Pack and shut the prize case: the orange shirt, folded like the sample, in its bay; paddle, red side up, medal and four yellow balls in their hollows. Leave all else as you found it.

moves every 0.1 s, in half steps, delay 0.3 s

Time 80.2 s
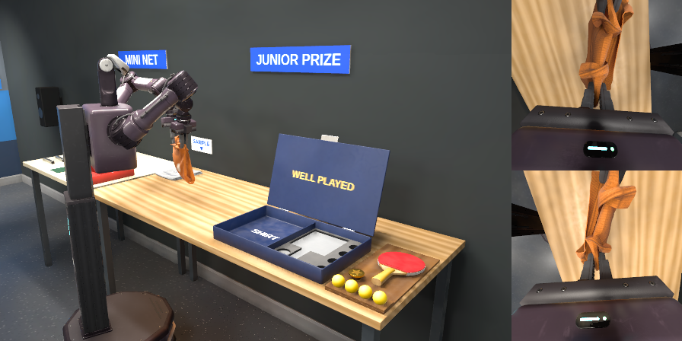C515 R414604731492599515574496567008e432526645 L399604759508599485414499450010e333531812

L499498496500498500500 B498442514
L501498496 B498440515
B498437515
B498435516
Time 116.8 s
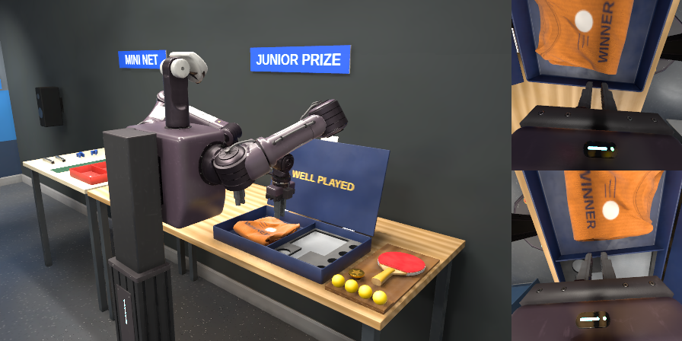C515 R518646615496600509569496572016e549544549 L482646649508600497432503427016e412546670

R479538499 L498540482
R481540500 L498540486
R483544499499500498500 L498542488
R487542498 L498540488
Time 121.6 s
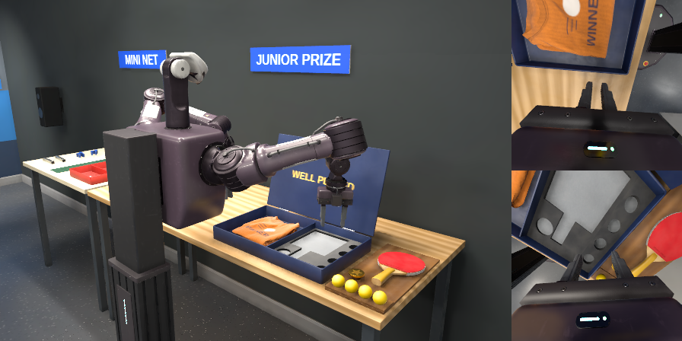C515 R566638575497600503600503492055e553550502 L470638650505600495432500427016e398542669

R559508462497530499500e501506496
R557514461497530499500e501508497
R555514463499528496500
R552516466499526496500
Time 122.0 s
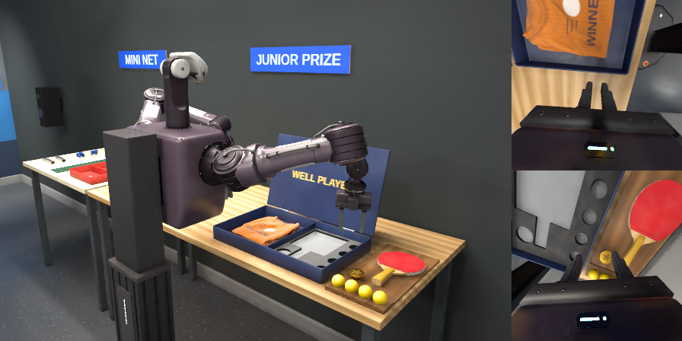C515 R580639567498600502595503469055e553552499 L470638650505600495432500427016e398542669

R547518470497526499500
R540520474497524499500
R535520478499522498500e507516510
R528526483499520498500e507518510
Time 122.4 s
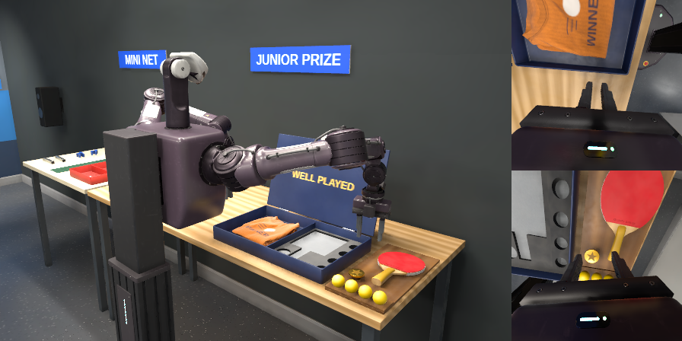C515 R592643559499600501586501449055e553555499 L470638650505600495432500427016e398542669

R520534485499516498500e509518514
R515538489499512498500e509520514
R512538492499510498500e508524512 L497500499
R506524494500506500500
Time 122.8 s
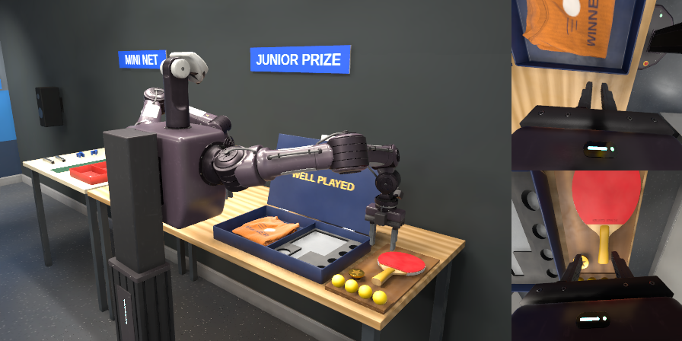C515 R600649554500600500577500436055e554558500 L470638650505600496432500427016e398542669

hold
hold
hold
hold
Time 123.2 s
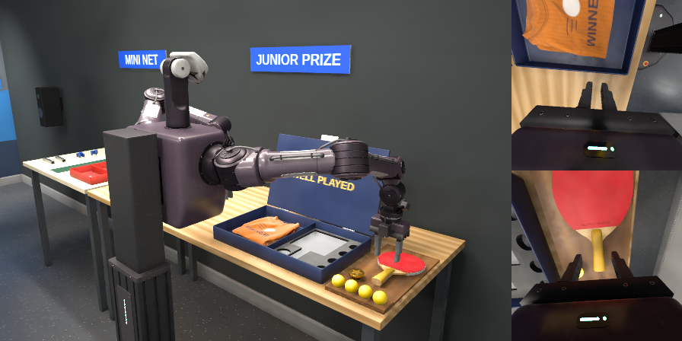C515 R603656553499600500573500431055e555562501 L470638650505600495432500427016e398542669

hold
R496498501
R497496503
hold
hold
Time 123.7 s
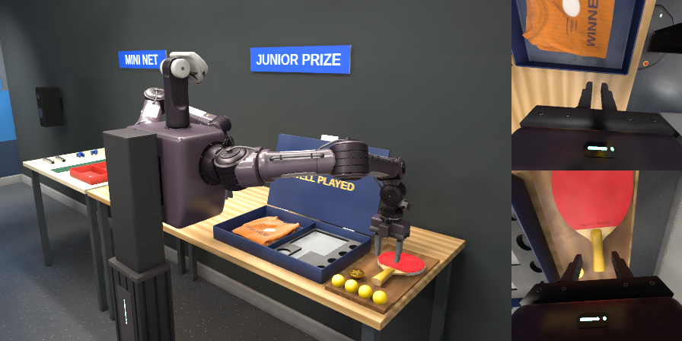C515 R602655553500600500573500432055e555561501 L470638650505600495432500427016e398542669

R496498499
hold
R497500499499500498491
R499506498
R499512498
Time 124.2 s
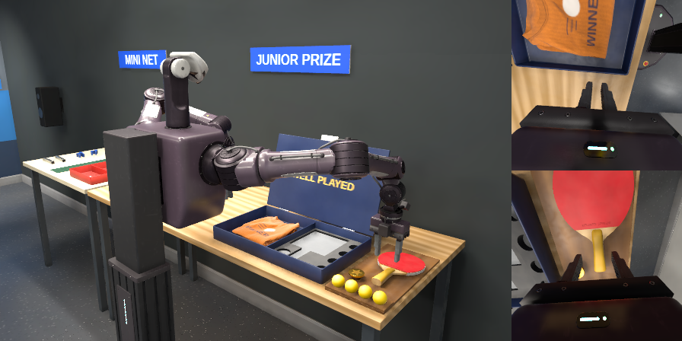C515 R602655553500600500573500432055e555561501 L470638650505600495432500427016e398542669

R499514498
R497516499
R497520499e504518507
R500520500
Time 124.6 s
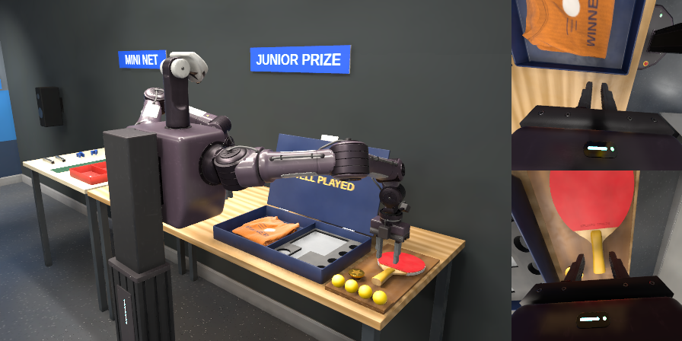C515 R603658553500600500573500432046e556562501 L470638650505600495432500427016e398542669

R499522498
R498520501
R496520499
R496520499
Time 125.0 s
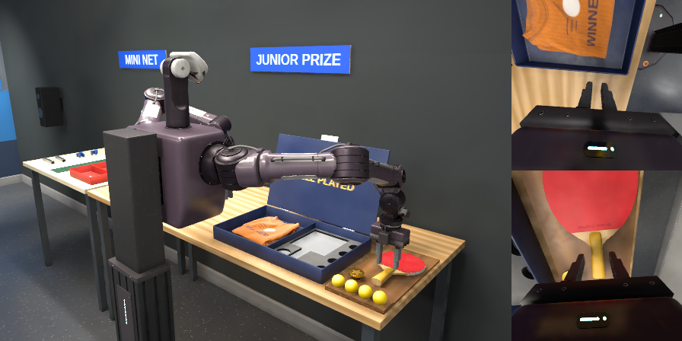C515 R603663553500600500573500432046e556565502 L470638650505600495432500427016e398542669

R497520499e503516503
R498516501
R497514499500502500500
R498508501
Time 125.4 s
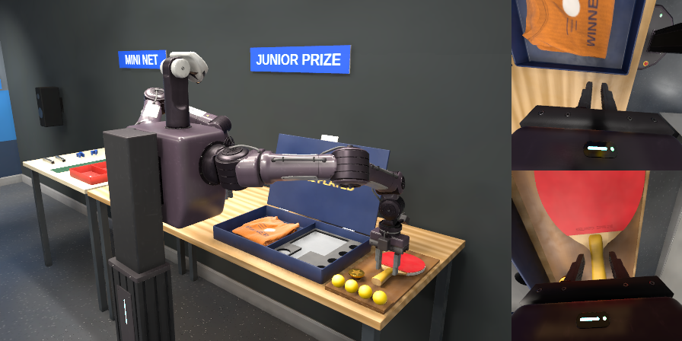C515 R603668553500600500573500432046e557568503 L470638650505600495432500427016e398542669

hold
hold
R496498499500500500460
R497498499500500500460
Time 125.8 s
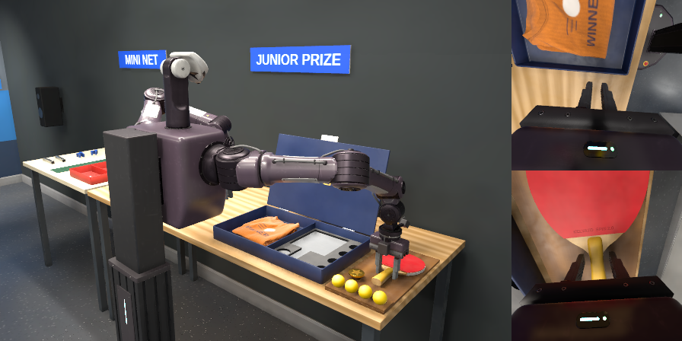C515 R603670553500600500572500431046e557569503 L470638650505600495432500427016e398542669

R497498499500500500460
hold
R496498499500500500467
hold
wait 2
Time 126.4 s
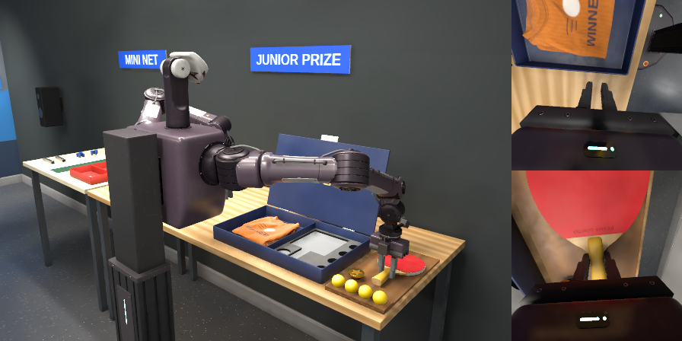C515 R603670553500600500572500431026e557569503 L470638650505600495432500427016e398542669

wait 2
R497488499
R497478499
R498472501501500497500
R496470499
R495466497
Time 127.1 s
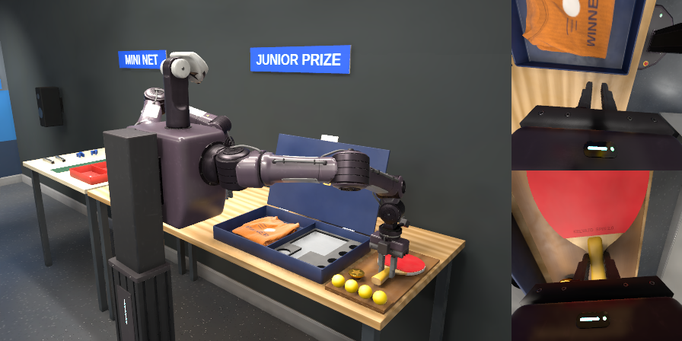C515 R603668552500600500572500431025e557568503 L470638650505600495432500427016e398542669

R492464496
R489464493
R486462490
R481464487
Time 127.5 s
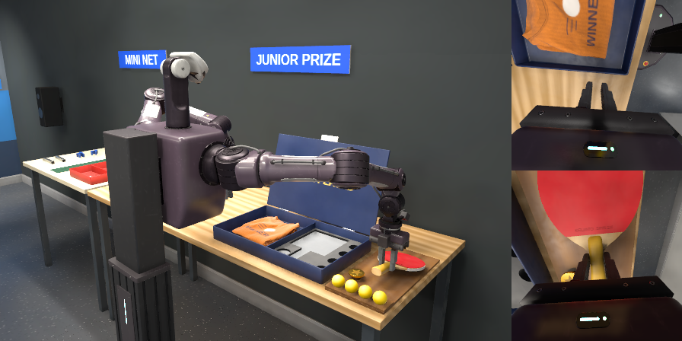C515 R602662552501600500572500431025e556567500 L470638650505600495432500427016e398542669

R479466486
R476472485
R475478487
R474482492
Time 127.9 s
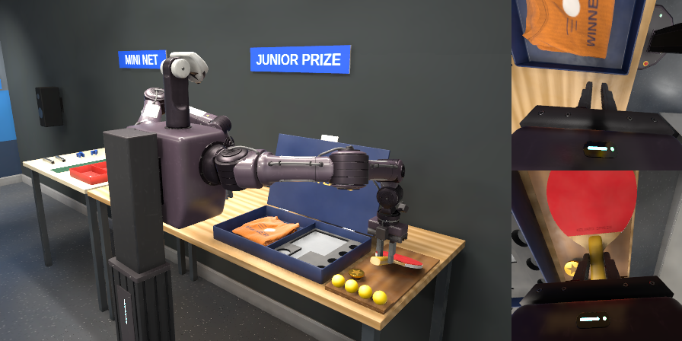C515 R599655549501600500572500431025e553566494 L470638650505600495432500427016e398542669

R470484493
R467488494
R468490498
R470492497
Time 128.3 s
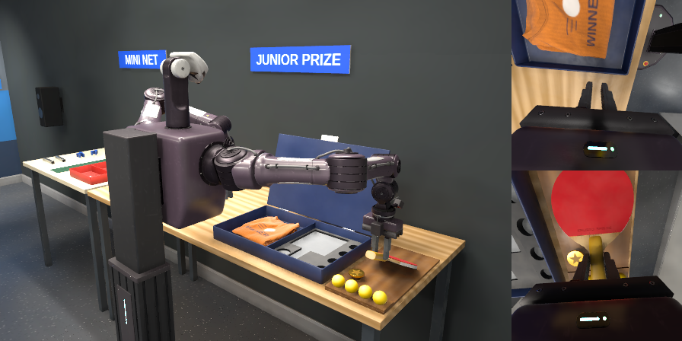C515 R593651547501600500572499431025e551566489 L470638650505600495432500427016e398542669

R474494498
hold
R494498500
hold
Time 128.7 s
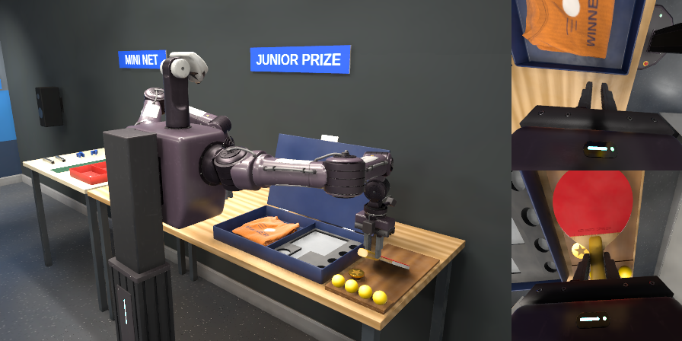C515 R587650547501600500572499431025e549567485 L470638650505600495432500427016e398542669

hold
R499492503
R501486504
R502482506
R502480506e504480513
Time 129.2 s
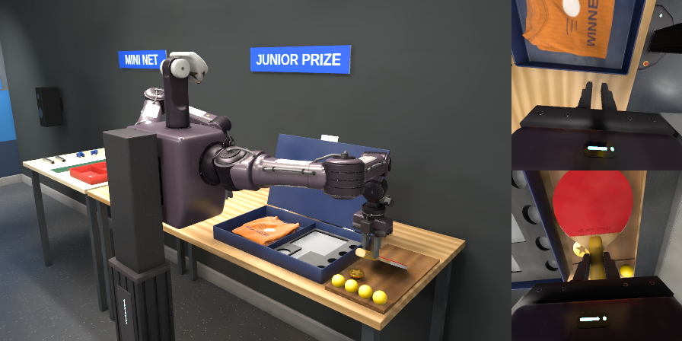C515 R587649547501600500572500431025e549567485 L470638650505600495432500427016e398542669

R502476508e504476513
R504472507e505478515
R504476507e505478515
R506474506e506480517
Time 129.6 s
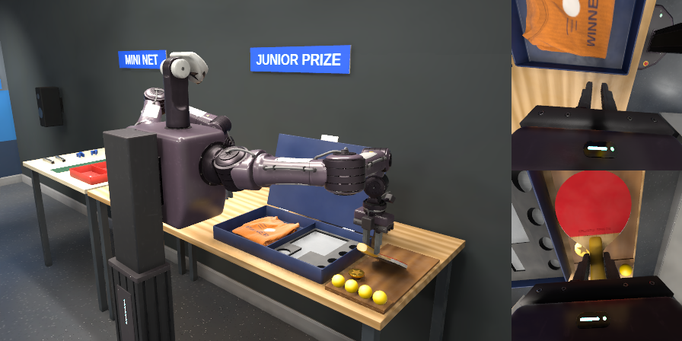C515 R588645548501600500572500431025e550564487 L470638650505600495432500427016e398542669

R504474507e502476514
R502474508e503476516
R502476506e502480514
R503478503e502480514
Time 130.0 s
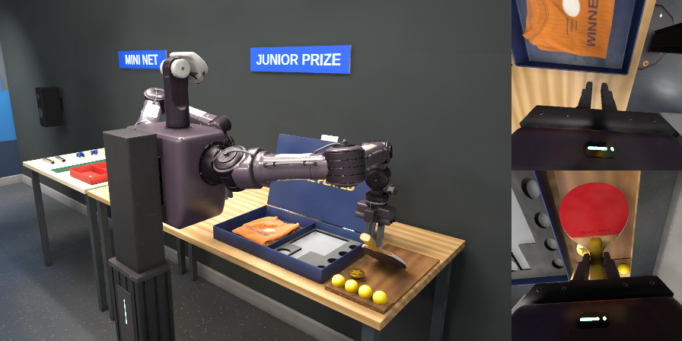C515 R590641550500600500572500431025e550560489 L470638650505600495432500427016e398542669

R504480505
R501484504
R499490503
hold
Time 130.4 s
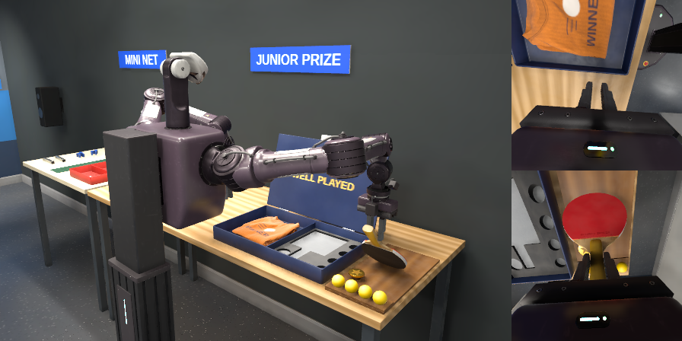C515 R591636551500600500572500431025e550556491 L470638650505600495432500427016e398542669

hold
hold
R496492499 L496494501
R496482499e502480506 L496484501e503486501
R496466501e502462508 L497468499e504470501
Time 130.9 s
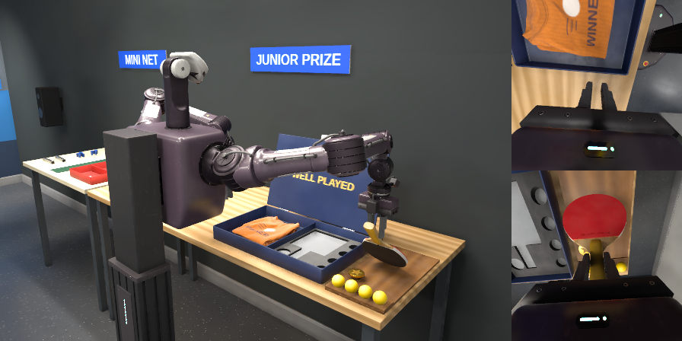C515 R592635551500600500572500431025e550556491 L470638650505600495432500427016e398542669

R498452501e502456508 L497456499e504460501
R497444499e502454506 L496448499e502456499
R497446499e502452506 L497448499e502454499
R496456499e502456506 L497458499e504458501
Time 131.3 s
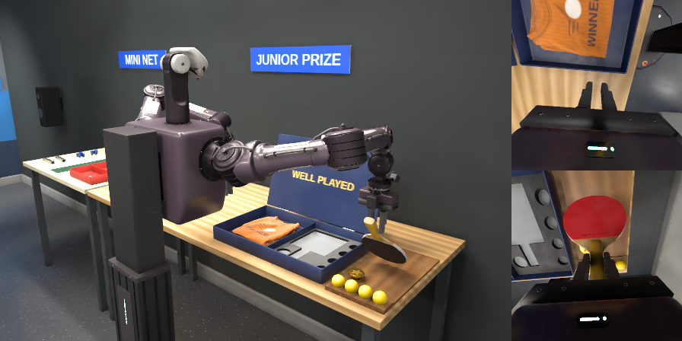C515 R592629551500600500572500431025e550550491 L470631650505600495432500427016e398537669

R496460499e502458506 L498462501e504460501
R498458501e502458506 L496460501e504462501
R498456501e502458506 L496460499e504460501
R496458499e502458506 L496462499e504460501
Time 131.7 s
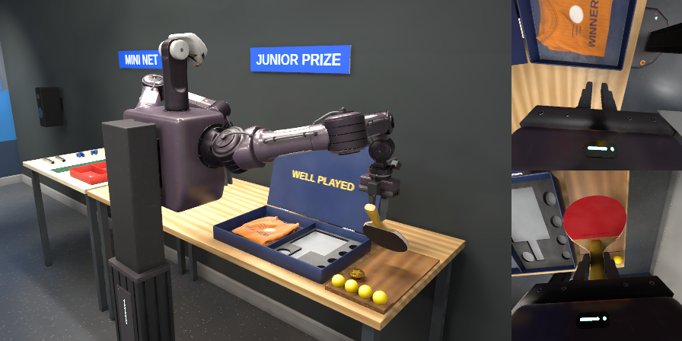C515 R591619551500600500572500431025e550540491 L470621650505600495432500427016e398527669

R496468499e502460506 L497470499e507464502
R497482499e504474507 L498484501e508478504
hold
hold
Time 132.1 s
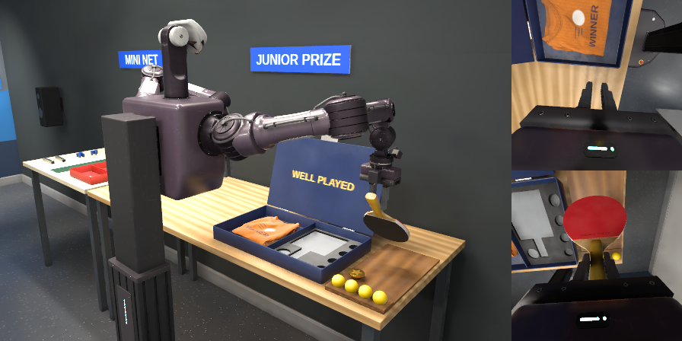C515 R591611551500600500572500431025e550532491 L470613650505600496432500427016e398518669

R496496501
L496496499
hold
R491496505
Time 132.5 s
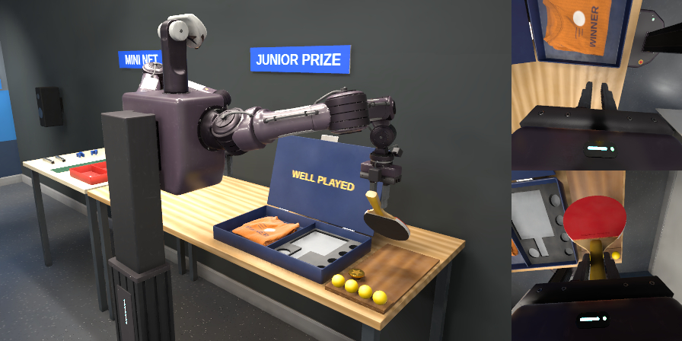C515 R592611551500600500572500431025e550531491 L470613650505600495432500427016e398517669

R487496511
R483496518
R480496521
R478498522
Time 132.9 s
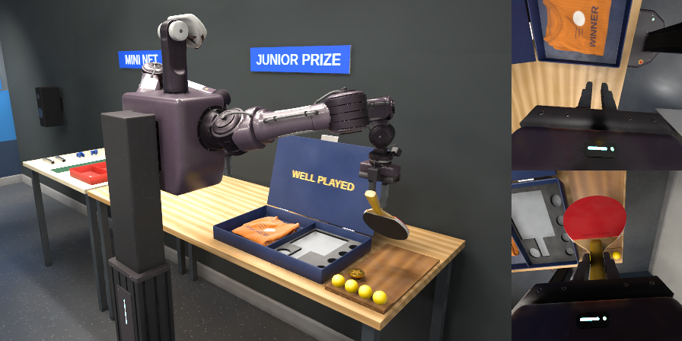C515 R590610552500600500572500431025e551531491 L470613650505600496432500427016e398517669

R476498523
R474498525
R473496528502498499500
R474498529
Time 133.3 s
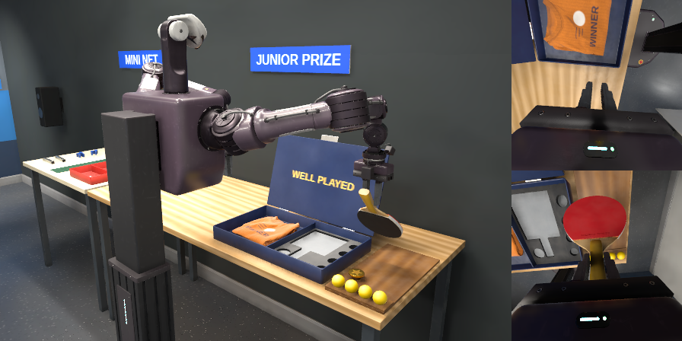C515 R586611557501600500572499431025e551530494 L470613650505600495432500427016e398517669

R472498530
R470498531e505484528
R469498533
R469498533
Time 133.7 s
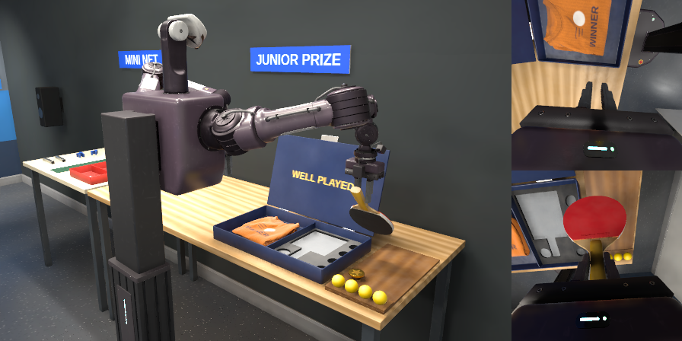C515 R581611564501600500573500432025e552528497 L470613650505600495432500427016e398517669

R467500534
R467500536
R466500536
R466500536
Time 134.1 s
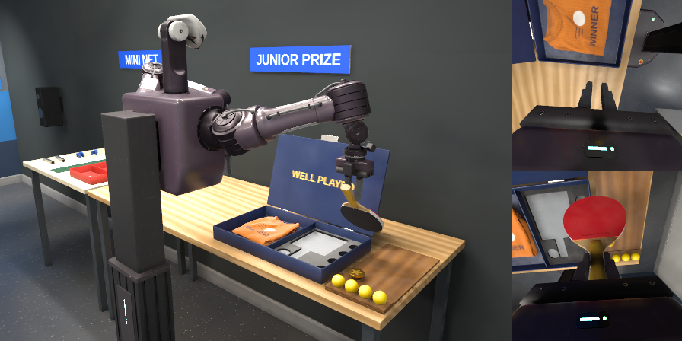C515 R575611571501600500573500432025e553526502 L470613650505600495432500427016e398517669

R466502538
R466502538e503488543
R466502538e502488544
R466502538e502492544
